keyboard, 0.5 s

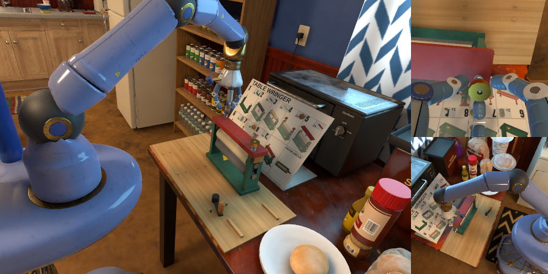R 113 384 866, 0 100 0, -4 0 100, 34, tips 0 -25 147, 21 13 146, -22 12 146. Base. Camera 606, 5 51 86, 100 -9 0

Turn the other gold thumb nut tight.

> r1 q61
